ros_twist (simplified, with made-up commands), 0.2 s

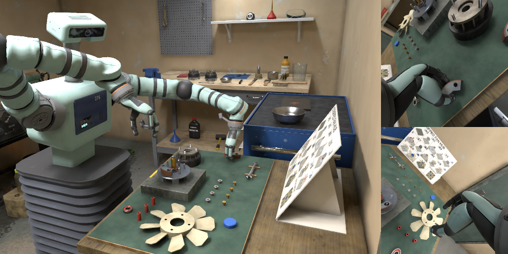R 428 -166 275, 0 0 -100, 100 0 0, 31, tips 12 9 104, 13 69 105, 5 37 62. L 566 293 33, -1 34 -94, 1 94 34, 29, tips 12 -19 104, 20 -61 105, 5 -61 105. Base. Camera 885 -912 583, -37 87 -32, 93 37 -4

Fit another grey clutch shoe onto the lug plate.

right_twist: {linear: {x: 0.000, y: 0.000, z: 0.000}, angular: {x: 0.00, y: 0.00, z: 0.00}}
right_gripper: {position: 0.031}
right_thumb: {thumb_x: 0.000, thumb_y: 0.000, thumb_z: 0.000}
right_index: {index_x: 0.000, index_y: 0.000, index_z: 0.000}
right_middle: {middle_x: 0.000, middle_y: 0.000, middle_z: 0.000}
left_twist: {linear: {x: 0.001, y: -0.001, z: -0.019}, angular: {x: 0.00, y: 0.00, z: 0.00}}
left_gripper: {position: 0.029}
left_thumb: {thumb_x: 0.000, thumb_y: 0.000, thumb_z: 0.000}
left_index: {index_x: 0.000, index_y: 0.000, index_z: 0.000}
left_middle: {middle_x: 0.000, middle_y: 0.000, middle_z: 0.000}
cmd_vel: {linear: {x: 0.000, y: 0.000}, angular: {z: 0.00}}
